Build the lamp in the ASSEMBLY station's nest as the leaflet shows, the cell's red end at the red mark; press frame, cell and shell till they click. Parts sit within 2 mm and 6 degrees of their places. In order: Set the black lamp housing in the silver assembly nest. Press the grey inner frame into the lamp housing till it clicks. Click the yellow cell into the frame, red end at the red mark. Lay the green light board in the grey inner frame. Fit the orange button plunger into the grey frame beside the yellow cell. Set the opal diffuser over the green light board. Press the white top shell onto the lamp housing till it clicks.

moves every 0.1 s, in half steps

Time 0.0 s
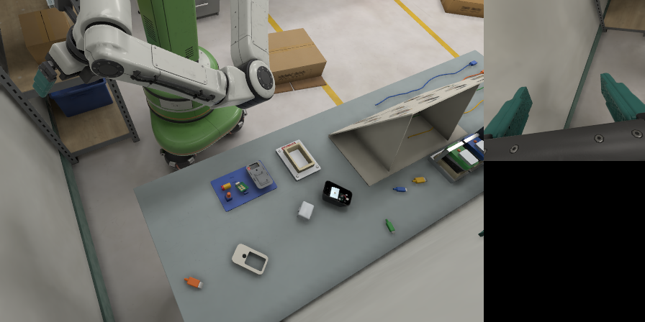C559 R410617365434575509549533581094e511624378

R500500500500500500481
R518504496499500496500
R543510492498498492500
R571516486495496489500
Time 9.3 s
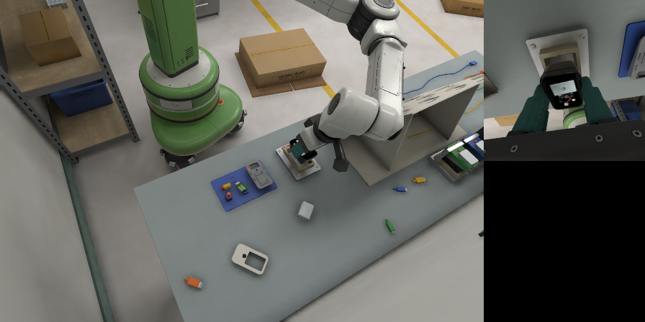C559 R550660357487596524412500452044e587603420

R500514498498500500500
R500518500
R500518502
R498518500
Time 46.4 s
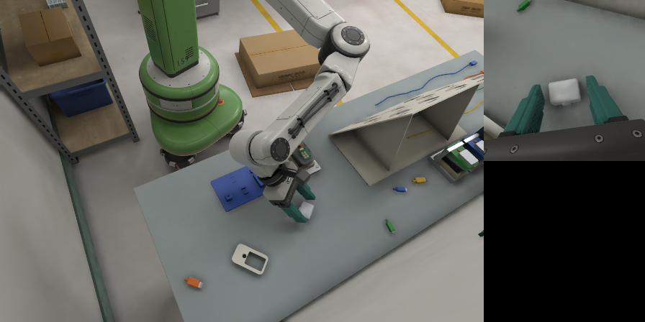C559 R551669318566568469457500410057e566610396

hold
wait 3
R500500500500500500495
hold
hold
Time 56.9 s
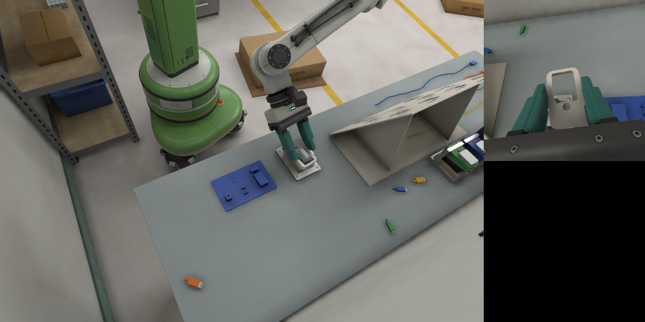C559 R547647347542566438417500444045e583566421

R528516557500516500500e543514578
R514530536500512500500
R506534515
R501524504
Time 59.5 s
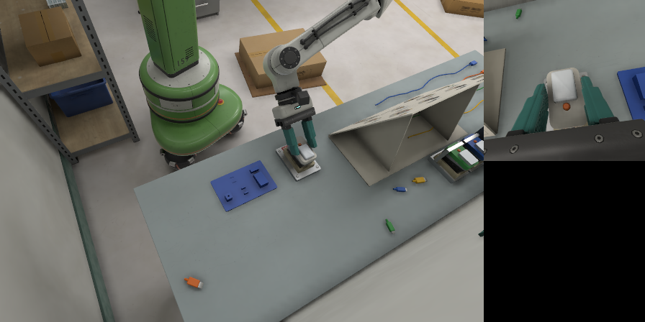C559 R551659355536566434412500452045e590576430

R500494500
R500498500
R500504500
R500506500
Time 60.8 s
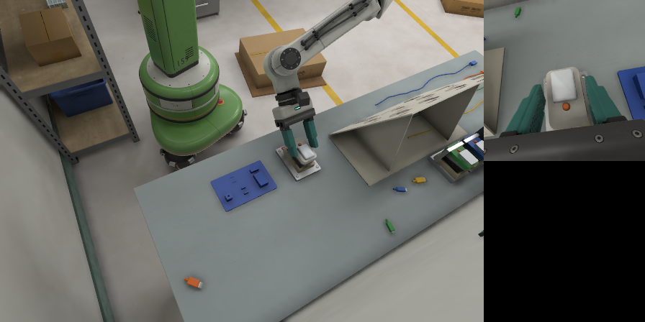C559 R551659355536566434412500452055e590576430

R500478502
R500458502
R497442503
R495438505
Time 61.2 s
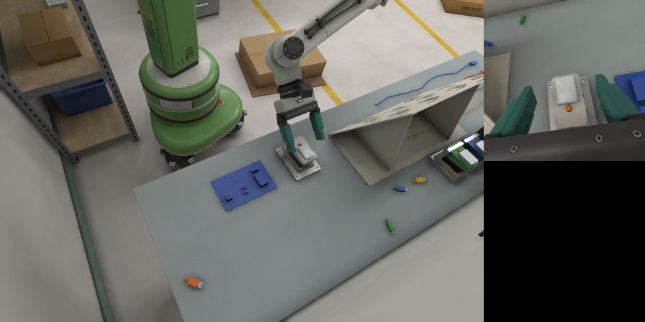C559 R551651356536566434412500452080e590569432

R496444507
R497462507e500478518
R497482505e502498510
hold
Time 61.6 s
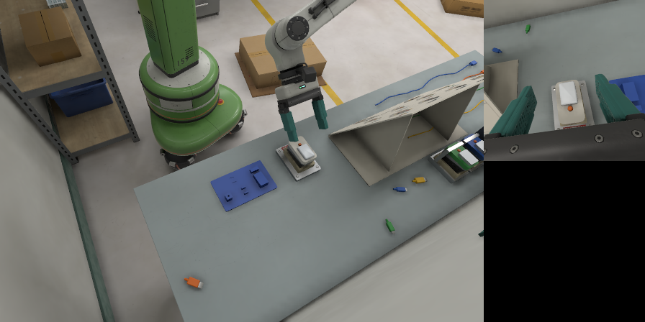C559 R550643357536566434412500452080e589563436

R500500500
hold
hold
hold
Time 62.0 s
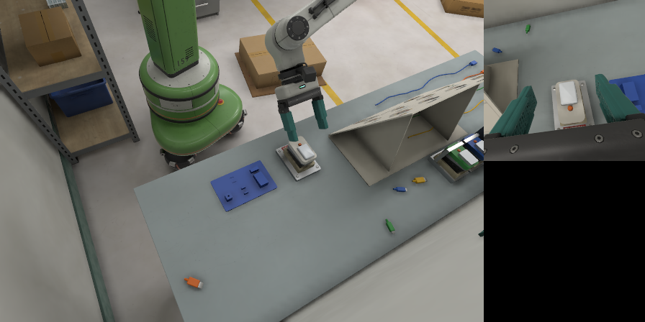C559 R550643357536566434412500452080e589564436

hold
hold
hold
hold
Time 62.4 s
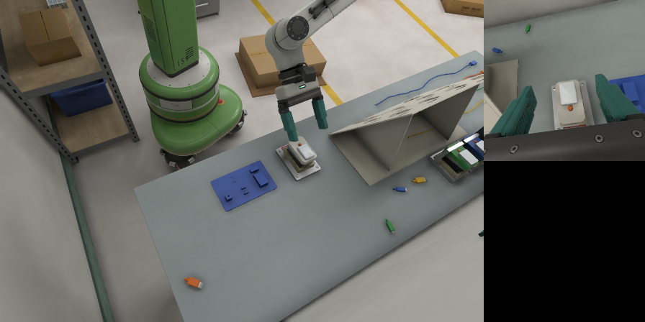C559 R550643357536566434412500452080e589564436

done
